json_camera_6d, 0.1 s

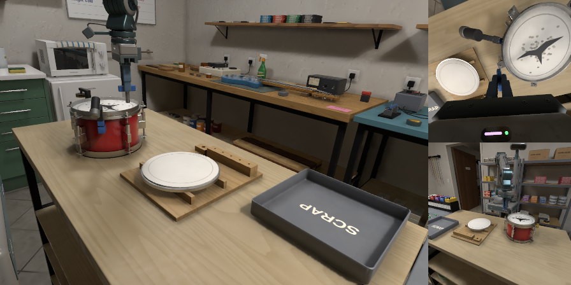R -259 -165 781, -5 92 38, -51 -35 79, 8. Base. Camera 381, 6 -93 -37
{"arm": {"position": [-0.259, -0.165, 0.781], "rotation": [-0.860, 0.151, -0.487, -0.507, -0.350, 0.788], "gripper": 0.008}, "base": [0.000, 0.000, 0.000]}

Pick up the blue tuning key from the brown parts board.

{"arm": {"position": [-0.259, -0.165, 0.782], "rotation": [-0.859, 0.147, -0.490, -0.509, -0.345, 0.789], "gripper": 0.000}, "base": [0.000, 0.000, 0.000]}
